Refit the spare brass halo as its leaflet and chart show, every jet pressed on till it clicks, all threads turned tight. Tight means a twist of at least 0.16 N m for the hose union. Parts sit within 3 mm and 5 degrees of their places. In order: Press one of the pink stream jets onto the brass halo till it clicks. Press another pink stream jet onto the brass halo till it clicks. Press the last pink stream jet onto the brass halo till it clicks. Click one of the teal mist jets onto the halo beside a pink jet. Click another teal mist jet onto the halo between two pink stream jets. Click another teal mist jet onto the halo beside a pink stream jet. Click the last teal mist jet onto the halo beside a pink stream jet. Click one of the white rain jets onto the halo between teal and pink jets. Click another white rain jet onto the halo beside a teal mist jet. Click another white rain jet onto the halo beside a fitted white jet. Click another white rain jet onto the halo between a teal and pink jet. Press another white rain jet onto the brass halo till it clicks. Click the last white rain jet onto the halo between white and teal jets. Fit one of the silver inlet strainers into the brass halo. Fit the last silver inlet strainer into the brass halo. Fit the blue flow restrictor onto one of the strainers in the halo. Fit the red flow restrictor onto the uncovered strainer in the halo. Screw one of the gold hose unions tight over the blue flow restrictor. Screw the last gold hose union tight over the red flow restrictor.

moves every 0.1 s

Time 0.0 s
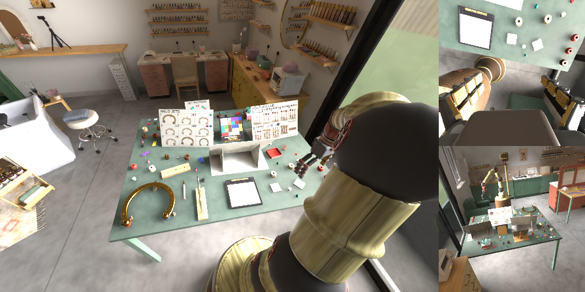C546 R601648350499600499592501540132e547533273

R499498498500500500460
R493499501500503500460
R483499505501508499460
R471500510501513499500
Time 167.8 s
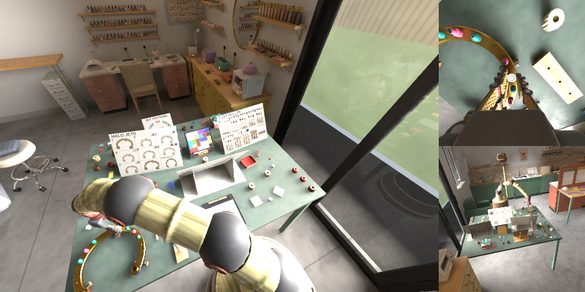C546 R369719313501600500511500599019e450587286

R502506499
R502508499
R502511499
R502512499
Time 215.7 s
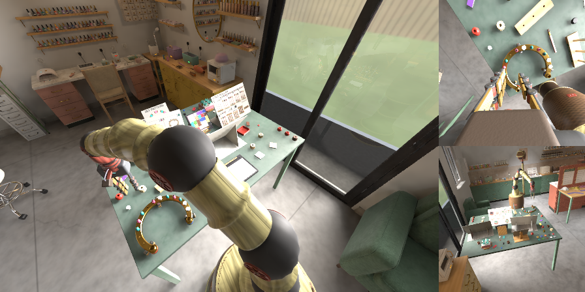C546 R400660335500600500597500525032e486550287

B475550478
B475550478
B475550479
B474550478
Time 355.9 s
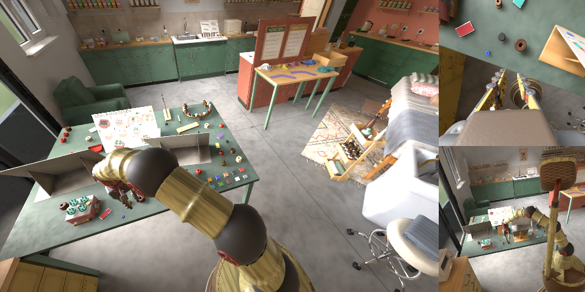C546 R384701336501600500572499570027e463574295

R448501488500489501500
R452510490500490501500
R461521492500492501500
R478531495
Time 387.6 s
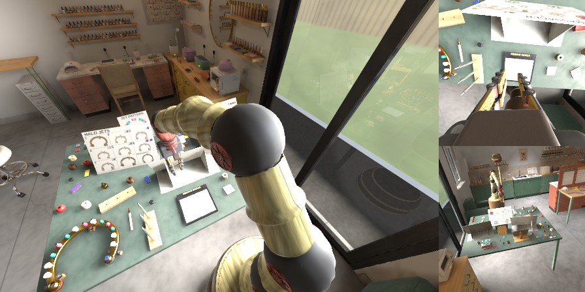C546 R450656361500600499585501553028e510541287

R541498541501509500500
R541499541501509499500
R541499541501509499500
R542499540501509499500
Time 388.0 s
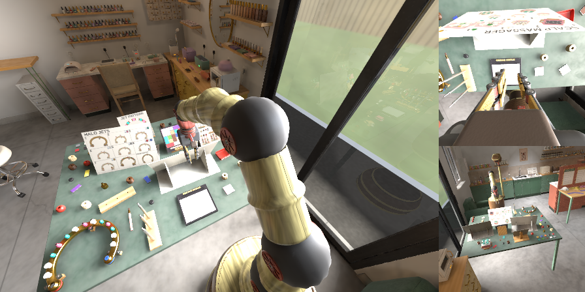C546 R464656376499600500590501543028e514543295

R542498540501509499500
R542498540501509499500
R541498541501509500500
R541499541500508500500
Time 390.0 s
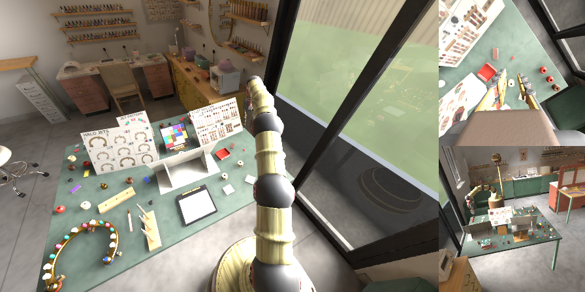C546 R546668458499600499598501482028e542593354

R506554506501502499500
R501555501
R499556498
R498557497
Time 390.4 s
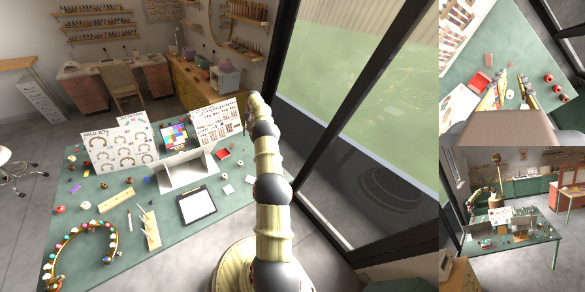C546 R549695461500600499598500479028e543605358

R498552498
R498546498
R498535498
R499524497
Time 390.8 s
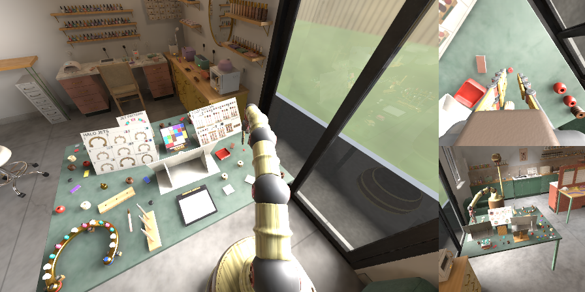C546 R549715461500600499598500479028e543614360

R499513497
R499507497
R499503498
hold
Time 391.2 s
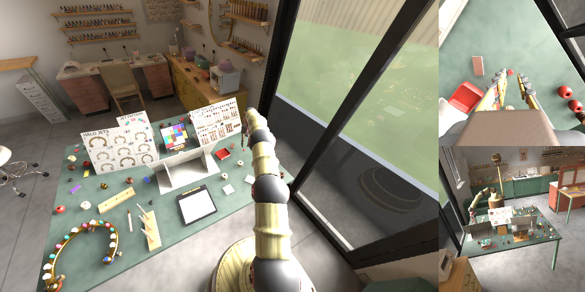C546 R549719461500600499598500479028e543617361

hold
hold
hold
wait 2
R498497497
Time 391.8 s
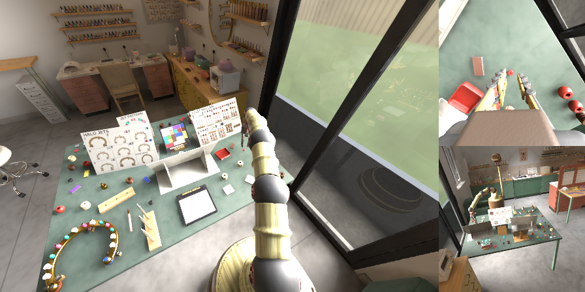C546 R549720461500600500598500479028e543617361

hold
hold
hold
R498509496
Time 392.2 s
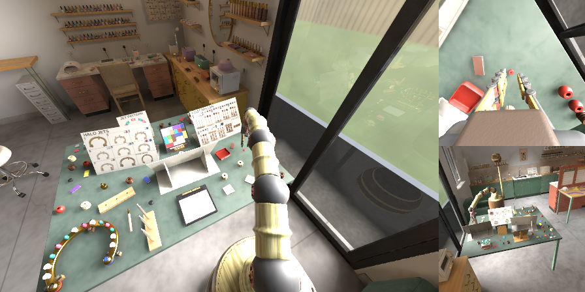C546 R548720461500600500598500479028e543616361

R496519495
R496525494
R497520496
R498514496
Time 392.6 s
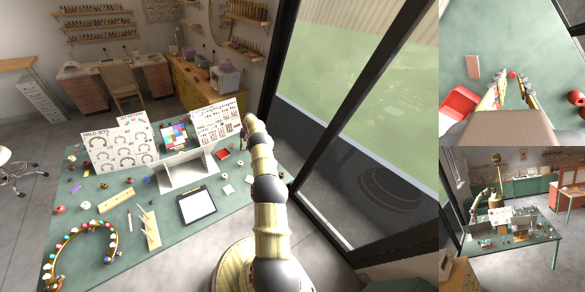C546 R547730459500600499598500479028e542621361

R499507497
R500501498
hold
hold
R499498498501500500485
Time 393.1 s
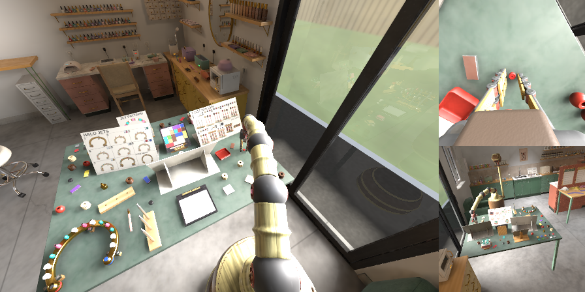C546 R547731459500600500598500479028e542622361

hold
hold
hold
hold
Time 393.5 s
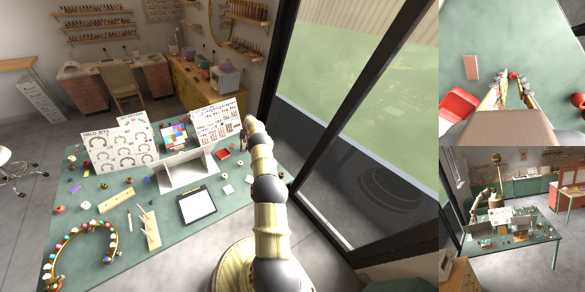C546 R547732459500600500598500479018e542621361

hold
hold
hold
R500496498500500500495
R500486498
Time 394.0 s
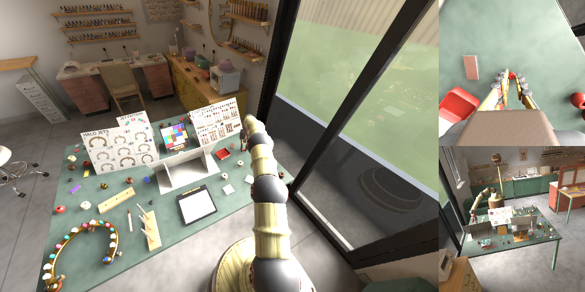C546 R547731459500600500598500479016e542621361

R500473498
R499461498
R499455497
R500449494
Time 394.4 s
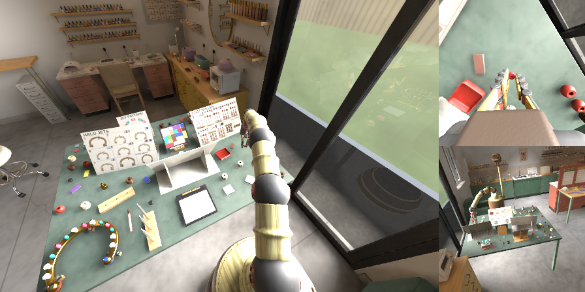C546 R547718459500600501598500479016e542612359

R501448488
R504458473499501500500
R506472458
R507484448499502500500
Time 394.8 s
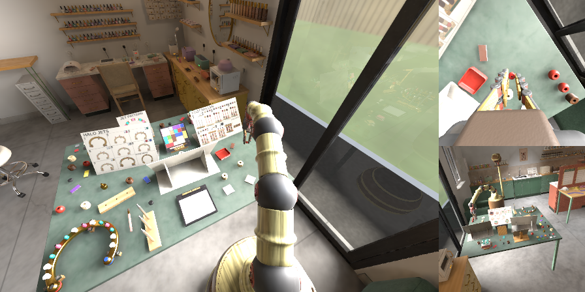C546 R549702449500600500598500478016e543592351

R508489445
R509494444499502500500
R508495446499502500500
R507495452
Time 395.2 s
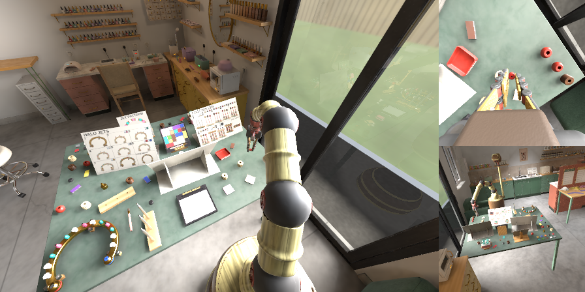C546 R552698428500600501597500476016e544574337

R505495461499501500500
R504497473
R502498485
R501499493
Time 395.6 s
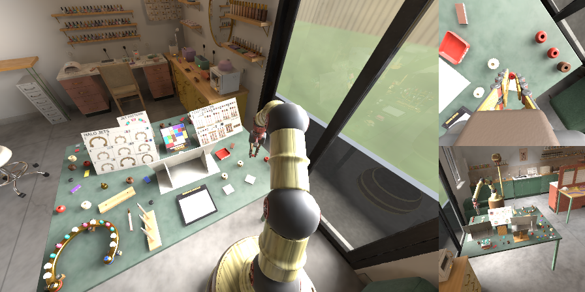C546 R554698416500600500597500475016e544567330

hold
hold
hold
hold
R499498498 B500501500
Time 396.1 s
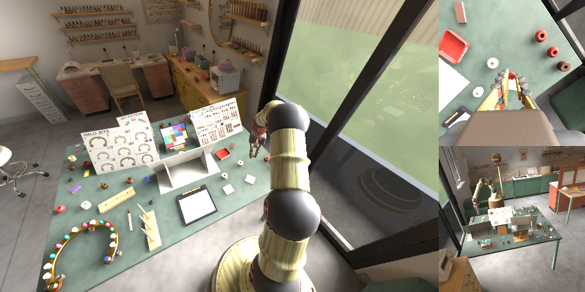C546 R554698416500600500597500475016e544567330

B498504499
B497507497
B495510496
B494513495
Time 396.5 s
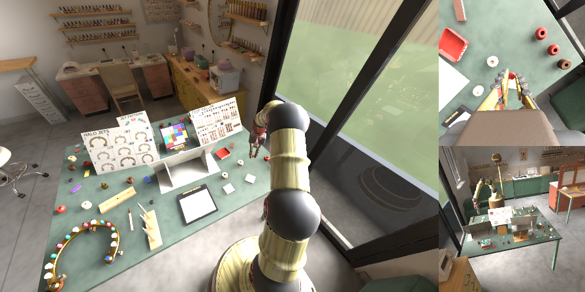C546 R554698415500600500597500475016e544567329

B493517493
B492520492
B490523491
B488526490
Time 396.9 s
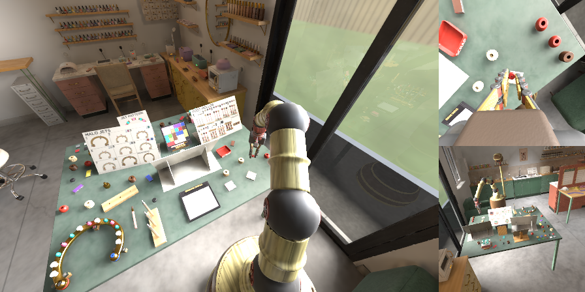C546 R553698415500600500597500475016e543567328

B487529489
B486532488
B485534487
B484537486
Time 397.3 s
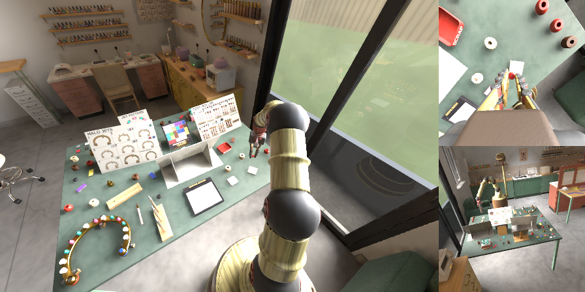C546 R553698415500600500597500475016e543567328

B483540485
B482543484
B481545483
B480547482
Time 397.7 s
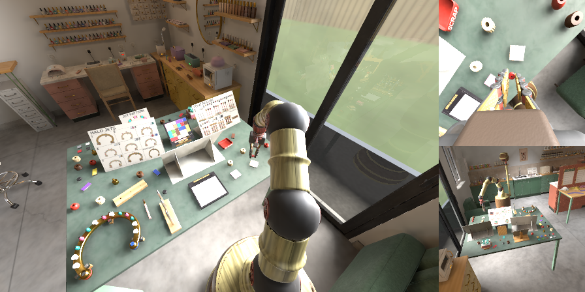C546 R554698415500600500597500475016e544567329

B479550481
B478552480
B477554479
B477555479
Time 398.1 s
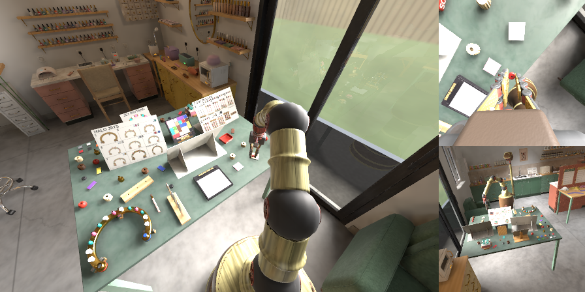C546 R554698415500600500597500475016e544567329

B476557478
B475559478
B475561477
B474562476
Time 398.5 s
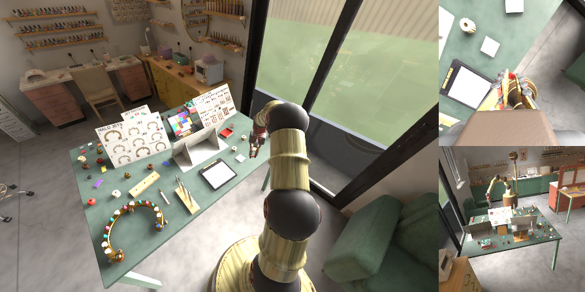C546 R553698415500600500597500475016e544567330

B474563476
B473564476
B473565475
B472566475
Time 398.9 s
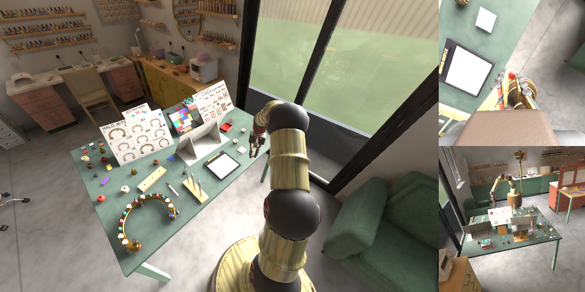C546 R554698416500600500597500475016e544567330

B472566475
B472566475
B472567474
B472568474
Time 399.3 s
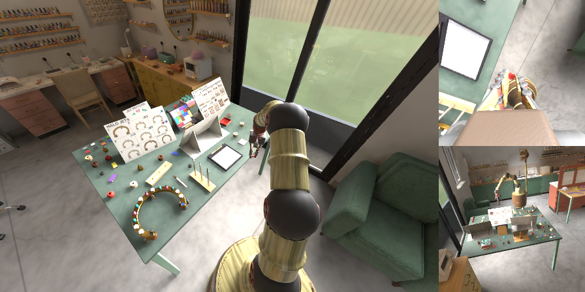C546 R554698416500600500597500475016e544567330

B472567474
B473567475
B473567475
B472566475
